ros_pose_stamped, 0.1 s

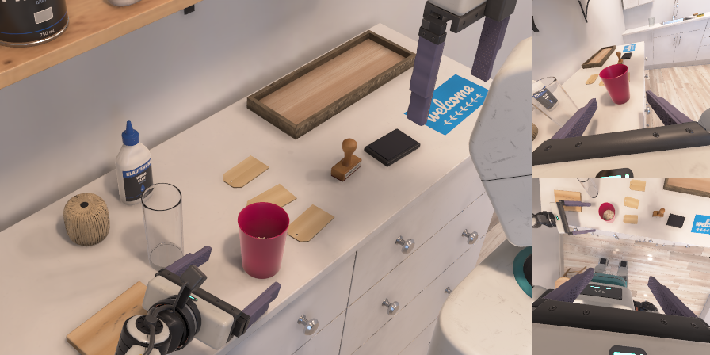R 296 -76 430, 0 0 -100, 0 -100 0, 128. L 475 118 80, 26 -88 -39, -96 -25 -7, 115. Camera -77 648 980, 51 -54 -67, -70 -71 3
right_pose: {position: {x: 0.2957, y: -0.0758, z: 0.4303}, orientation: {x: -1.000, y: 0.000, z: -0.001, w: 0.001}}
right_gripper: {position: 0.1280}
left_pose: {position: {x: 0.4755, y: 0.1183, z: 0.0798}, orientation: {x: 0.649, y: -0.524, z: 0.453, w: 0.314}}
left_gripper: {position: 0.1150}

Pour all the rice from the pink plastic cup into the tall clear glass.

right_pose: {position: {x: 0.2954, y: -0.0759, z: 0.4302}, orientation: {x: -1.000, y: 0.000, z: -0.001, w: 0.001}}
left_pose: {position: {x: 0.4808, y: 0.1127, z: 0.0710}, orientation: {x: 0.664, y: -0.474, z: 0.474, w: 0.330}}
